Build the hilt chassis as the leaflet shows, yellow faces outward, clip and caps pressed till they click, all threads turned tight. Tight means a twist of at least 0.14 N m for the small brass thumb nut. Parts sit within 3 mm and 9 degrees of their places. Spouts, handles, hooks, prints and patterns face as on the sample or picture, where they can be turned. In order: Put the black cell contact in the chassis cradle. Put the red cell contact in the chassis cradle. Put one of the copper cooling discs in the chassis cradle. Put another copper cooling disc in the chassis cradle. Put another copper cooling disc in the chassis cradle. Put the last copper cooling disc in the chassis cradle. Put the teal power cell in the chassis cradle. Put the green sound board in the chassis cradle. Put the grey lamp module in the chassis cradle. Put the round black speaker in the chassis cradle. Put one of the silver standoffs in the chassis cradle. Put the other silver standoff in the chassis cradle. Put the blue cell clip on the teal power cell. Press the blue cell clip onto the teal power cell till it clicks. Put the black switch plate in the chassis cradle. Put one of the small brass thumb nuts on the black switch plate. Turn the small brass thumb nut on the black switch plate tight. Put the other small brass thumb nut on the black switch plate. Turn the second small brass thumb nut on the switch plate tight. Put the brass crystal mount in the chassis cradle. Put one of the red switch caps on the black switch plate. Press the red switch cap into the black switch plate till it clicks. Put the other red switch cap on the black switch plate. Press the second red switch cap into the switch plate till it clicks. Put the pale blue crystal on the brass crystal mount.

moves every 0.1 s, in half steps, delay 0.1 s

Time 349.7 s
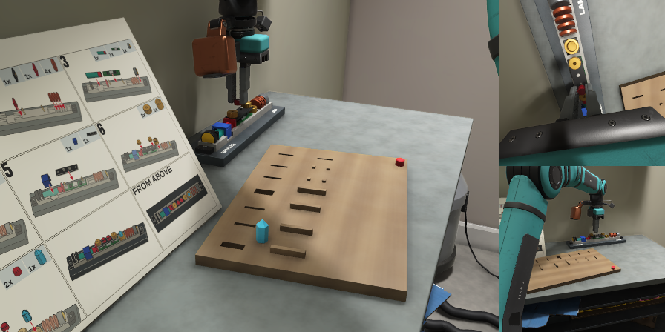C524 R497576495500600500592500460014

hold
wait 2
R499500498
R499502498
R499506498
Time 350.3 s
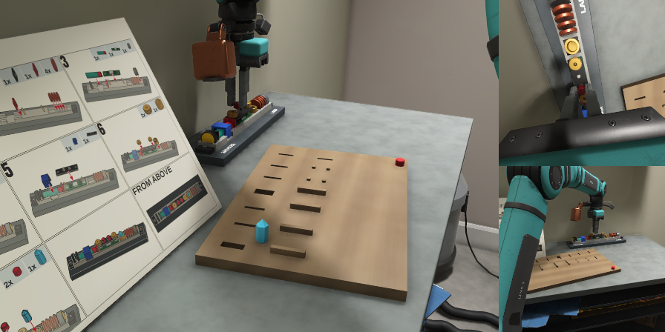C524 R497576495500600500592500460014

R502506499
R502502499
R500496497
R500496497
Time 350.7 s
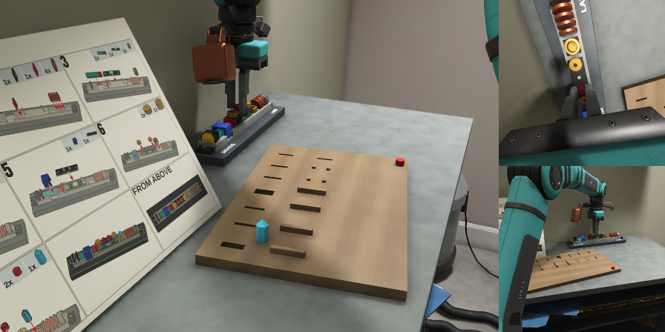C524 R497578495500600500592500460014

R500498497
hold
R502500499
hold
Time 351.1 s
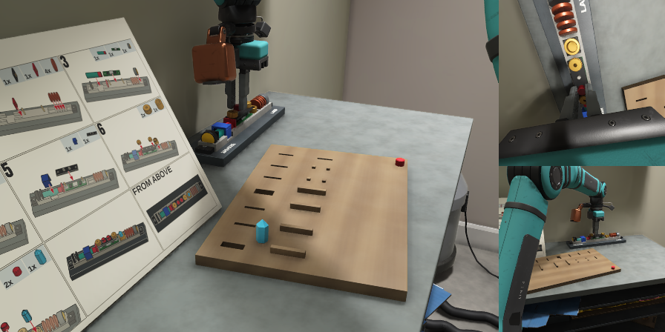C524 R497578495500600500592500460014

R499500498
R500502497
R500506497
hold
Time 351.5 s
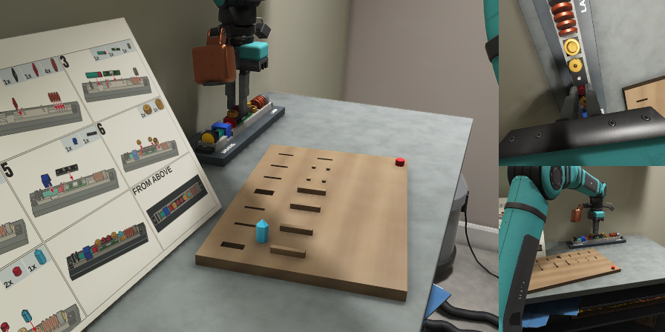C524 R497579495500600500592500460014

R500502497
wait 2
R500498497500500500510
R500498497500500500507
hold
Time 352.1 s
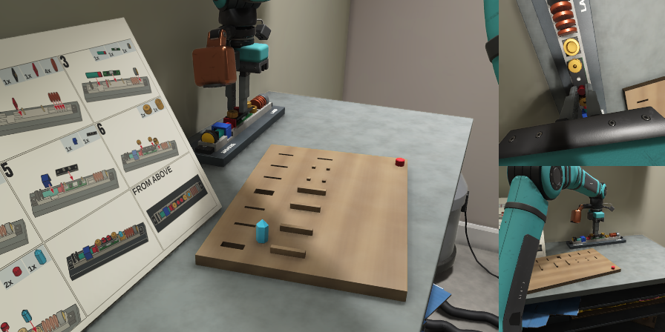C524 R497579495500600500592500460024

hold
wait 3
R499492498
R500486497
R500480497
